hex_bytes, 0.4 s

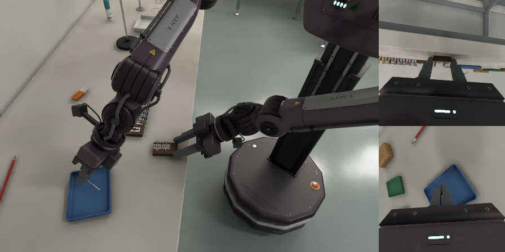R -240 533 295, -54 80 -28, 25 46 85, 2. L -18 565 414, -82 57 0, 0 0 -100, 39. Camera 583, 2 75 66, 100 -2 0

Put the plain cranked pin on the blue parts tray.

7FF7F480A80C8117DBF89800800800800800800B9E
